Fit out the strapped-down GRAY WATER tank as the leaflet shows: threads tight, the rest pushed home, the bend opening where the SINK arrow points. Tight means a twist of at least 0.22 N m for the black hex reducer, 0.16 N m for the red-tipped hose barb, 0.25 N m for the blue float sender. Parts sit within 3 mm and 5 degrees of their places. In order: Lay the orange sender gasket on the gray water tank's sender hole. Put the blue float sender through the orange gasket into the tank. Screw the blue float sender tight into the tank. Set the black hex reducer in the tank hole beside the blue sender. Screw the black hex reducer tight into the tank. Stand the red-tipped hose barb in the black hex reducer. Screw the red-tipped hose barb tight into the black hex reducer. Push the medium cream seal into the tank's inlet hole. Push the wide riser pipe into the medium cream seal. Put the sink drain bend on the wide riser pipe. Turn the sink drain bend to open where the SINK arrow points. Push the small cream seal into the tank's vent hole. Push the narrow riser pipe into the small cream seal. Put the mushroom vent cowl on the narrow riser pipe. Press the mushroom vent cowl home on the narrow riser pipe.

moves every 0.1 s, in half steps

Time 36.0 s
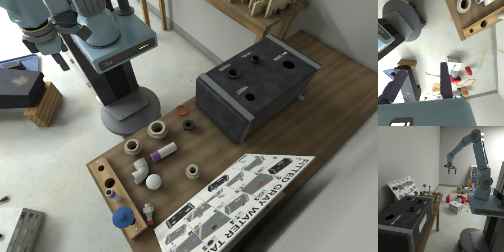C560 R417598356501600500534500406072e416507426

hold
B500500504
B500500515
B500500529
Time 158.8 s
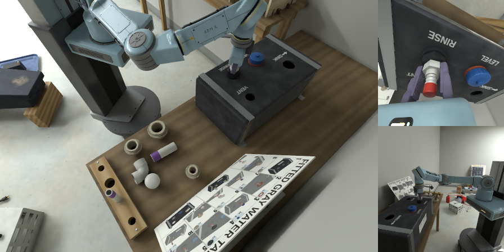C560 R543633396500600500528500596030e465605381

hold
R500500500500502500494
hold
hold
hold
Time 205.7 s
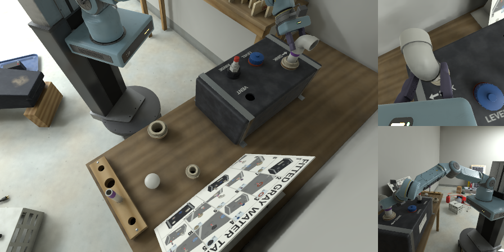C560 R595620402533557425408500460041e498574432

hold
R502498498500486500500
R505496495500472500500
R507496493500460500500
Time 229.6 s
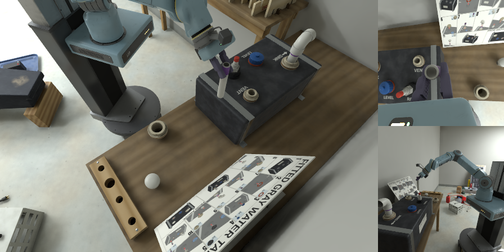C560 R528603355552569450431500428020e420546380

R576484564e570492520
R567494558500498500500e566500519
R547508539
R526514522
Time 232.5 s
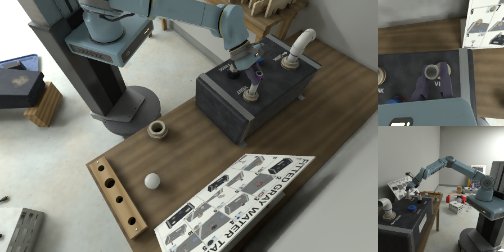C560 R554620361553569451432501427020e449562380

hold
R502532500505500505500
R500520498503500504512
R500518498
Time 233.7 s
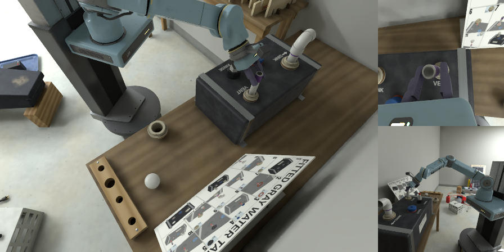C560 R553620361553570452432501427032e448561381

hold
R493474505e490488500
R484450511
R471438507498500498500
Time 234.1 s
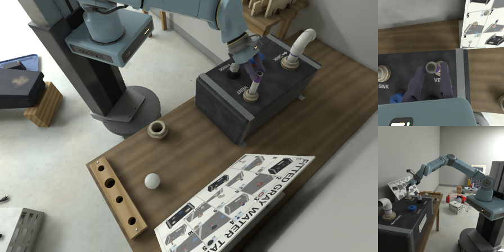C560 R551613362553570451432501427032e445558381

R457448495500502500532
R436476470e439476490
R420504447500502500500e425494476
R414530436500504500500e424508470
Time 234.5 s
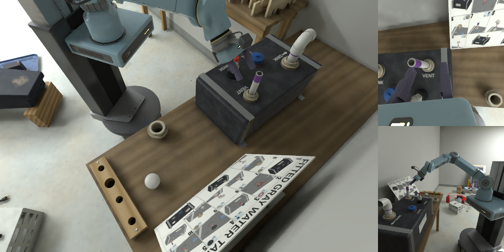C560 R536609354552569450430501428059e432551380

R416538437500504500500e426514472
R419542441500504500500e431520475
R419546441500504500500e433526475
R419550441500504500500e433530475
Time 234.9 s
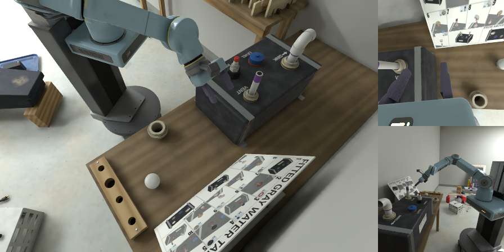C560 R520618342551569449429501430064e417556374

R421550441500506500500e437534478
R421554441e438538480
R421552443500504502500e438536484
R421552445500506500500e441540486
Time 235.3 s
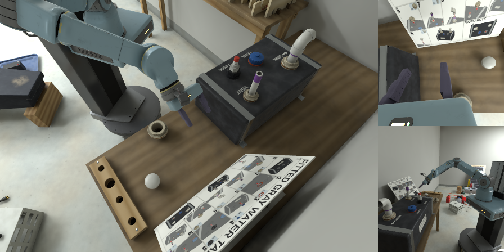C560 R501630327548570447426500433064e403563369

R423552444e441542488
R421554445500504500500e443544489
R419556443500504502500e444546491
R421554445500504500500
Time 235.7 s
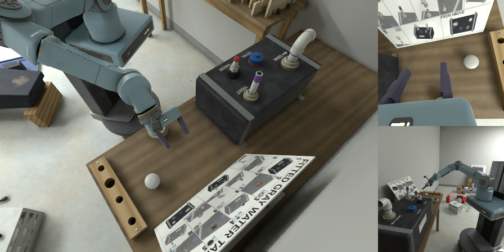C560 R484642315547570446424500435064e390573367

R419554443500504500500
R419554443498504500500
R424556446498504500500e459546499
R430554449500504500500e467544500
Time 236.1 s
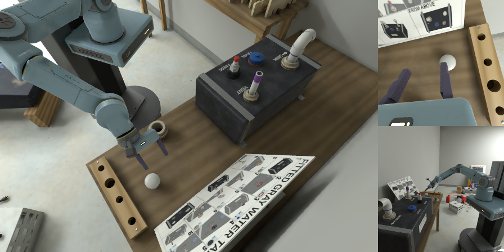C560 R467654303545569444422500438064e380582367

R439550454e478534500
R460542466e489528498
R482528481e497524496
R494518491e500516498
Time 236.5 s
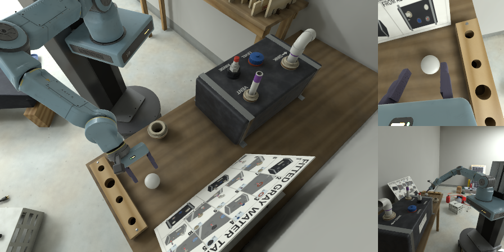C560 R460662296545569444422500438064e377589367

R497508496e502508498
Re500500500
hold
hold
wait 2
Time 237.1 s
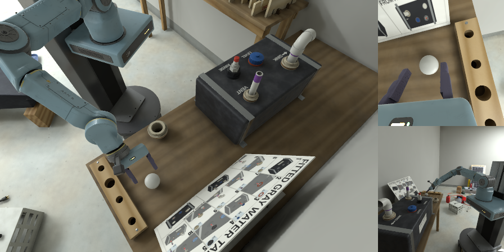C560 R460663296545569443421500438064e377589366

R510522498
R520544497
R519552495
R513546494500502500500
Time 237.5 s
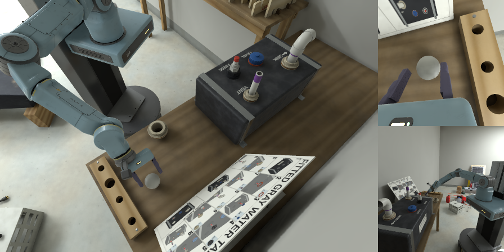C560 R463671295545569443421500438064e380596365

R511534496e510536496
R514524500e510530496
Re504512499
hold
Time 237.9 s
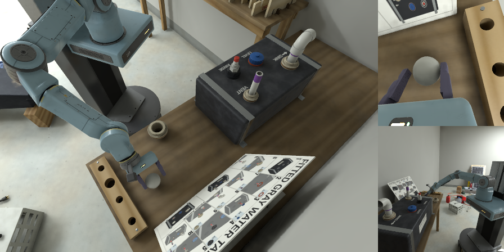C560 R465675295544569443421500439064e382602364

hold
R500500500500500502484
hold
R500500500500500500500
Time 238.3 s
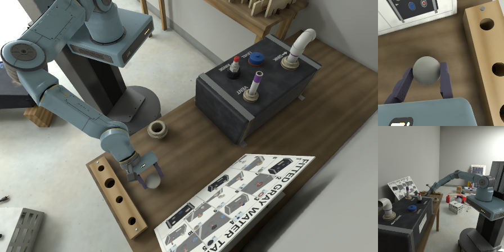C560 R465675295544570443421500439051e382601364

hold
hold
hold
R507472505500500500496
R514442512500498500500
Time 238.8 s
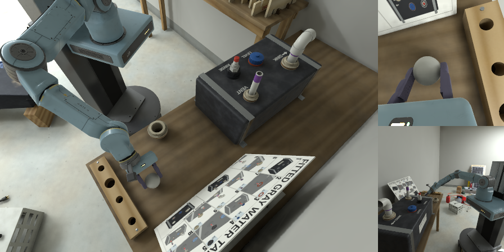C560 R466673295544570443421500439050e382600364

R533428529e503446504
R550430544500498500500
R560430553500496500500
R562432554
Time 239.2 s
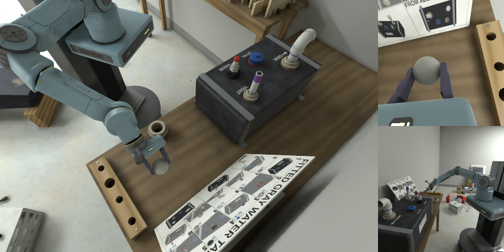C560 R475658304545570444422500437050e384588365

R564434556500496500500e531452503
R562436556500496500500
R562434556500496500500
R565432558500496500500
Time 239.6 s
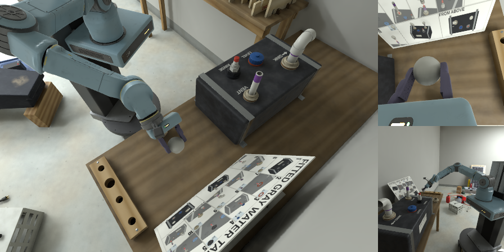C560 R488643316547569445424500435050e392576366

R562436556502496500500e542448511
R562436554502496500500e541452513
R562438556500496500500e545450517
R567434559500496500500e550448520
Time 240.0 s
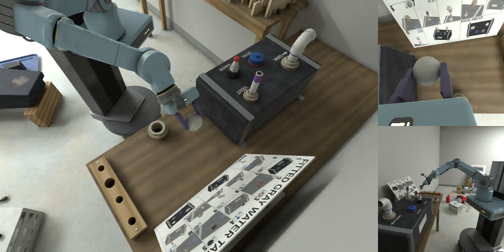C560 R502629329548570447426500432050e401564369

R562438556500496500500
R562438556500496500500
R563438558500496500500e549456524
R567438559500496500500e551462526
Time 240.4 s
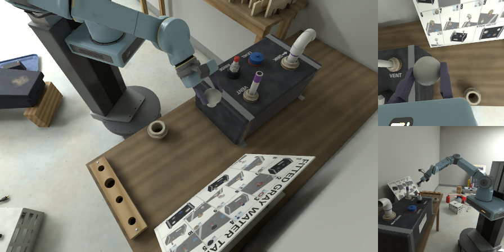C560 R516615342550570449428500430050e413554374

R565444558500496500500e553464527
R567444558500496498500e554466529
R570444563500496498500e558470531
R567454561500496500500e558478531
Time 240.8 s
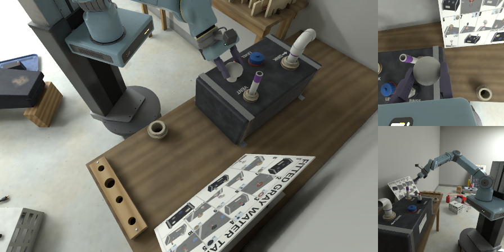C560 R530603355552569450430500428050e424546381

R567466559e560484528
R562478554500498500500e557492525
R541496538e541500513
R522510521
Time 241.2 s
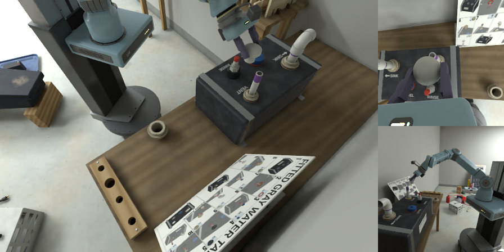C560 R543598367552570451431500427050e436544386

R507512507
R505508503
hold
hold
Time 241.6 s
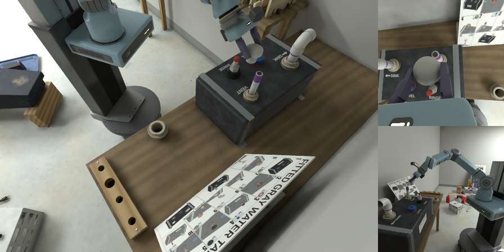C560 R544600368552570451431500427050e438545386

R500500500
hold
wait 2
R511504484
R525508467
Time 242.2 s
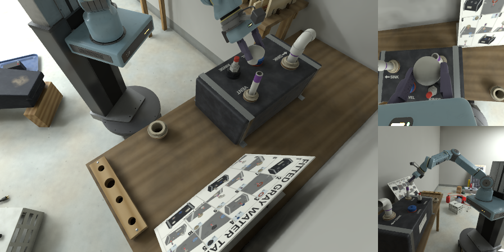C560 R545600367552570451431500427050e439546385

R530510462
R527510467e522532488
R517512479498500500500e514526489
R507514491
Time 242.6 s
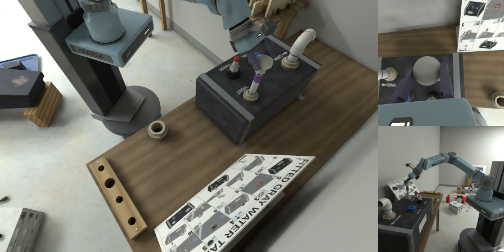C560 R551603360552570450431500427050e443552383

R502514500
R500518500
R500526500
R500528500
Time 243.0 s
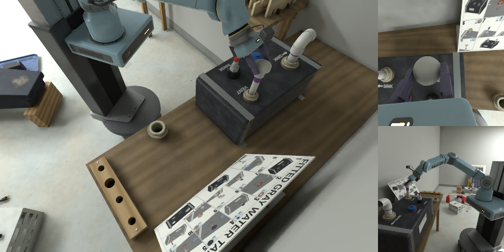C560 R551608360552569450431499427050e444554382

R500518500
hold
hold
R500500500
R500500500500500500513
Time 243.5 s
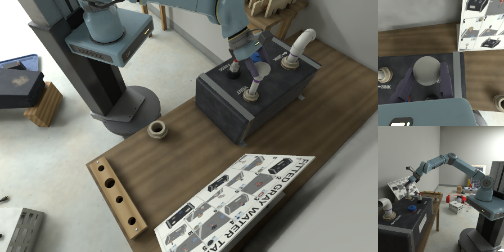C560 R551609359552569450431500427050e444555382

hold
hold
hold
R500498500
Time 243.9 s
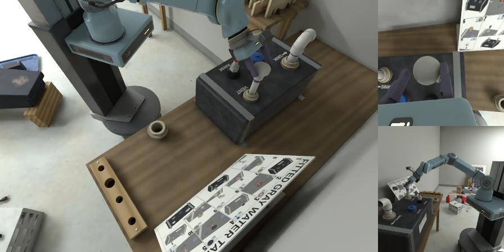C560 R551609359552569450431499427063e444555382

R497488496
R495476495
R500466502e495490505
R512462512
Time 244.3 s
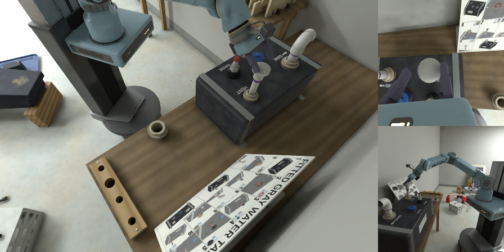C560 R551603360552569450431500427063e443553383

R524476524
R530490531
R524504524
R512510512
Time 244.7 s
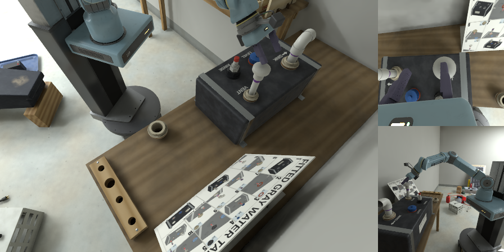C560 R556602365552569450431500427063e448552386

R503512504
R500512502
R500512500502500500500
R502516498502500502500
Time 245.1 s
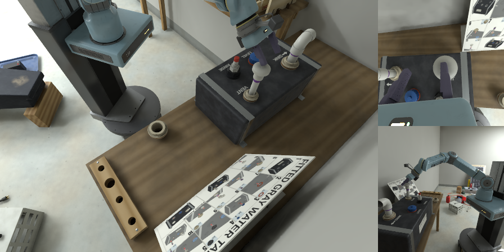C560 R556603365552569450431500427063e449552386

R502522498
R502526498505500503500
R501532496
R503538495e506524489
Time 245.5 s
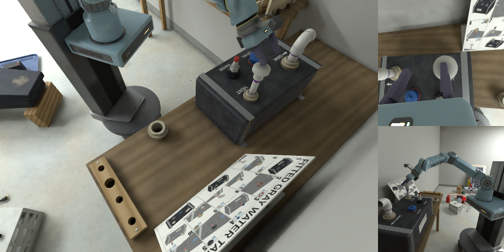C560 R556604365552569451431500427063e449553386

hold
R503536495505500505500
hold
hold
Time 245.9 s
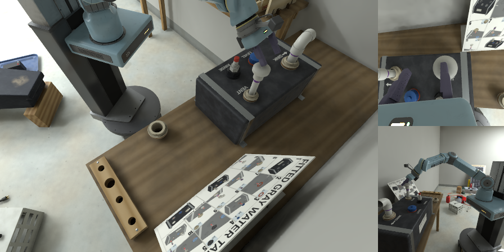C560 R556604365552569450431500427063e449554386

R502526498505500503500
R502516498502500502500
R502504500
R500494500500500502500
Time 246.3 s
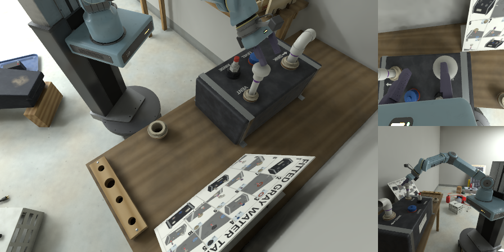C560 R556603365552570450431500427063e449553386

R500484500500500500500
R496474503
R482464513504498499500e478478502
R464456526506498499500e462464504
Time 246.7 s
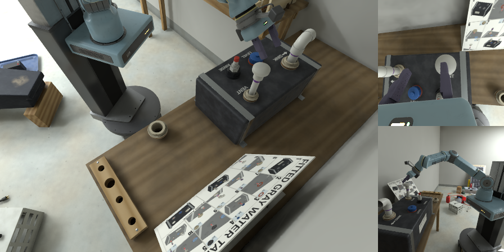C560 R554597367553570452432501427063e447550387

R444458538506498501500e444452508
R431468548508498501500e433448512
R422478552510498500500e425448513
R418484555510496500500e423450515
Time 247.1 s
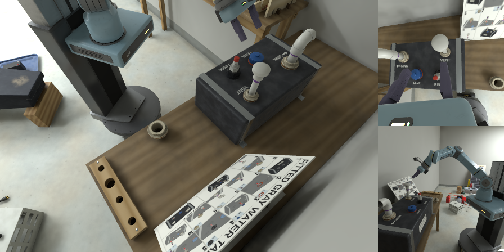C560 R538591377554573457433505426063e433539389

R422486554510496500500e424454519
R422486554510498500500e425458523
R424484552510498500500e427462525
R431484546508498501500e433466526
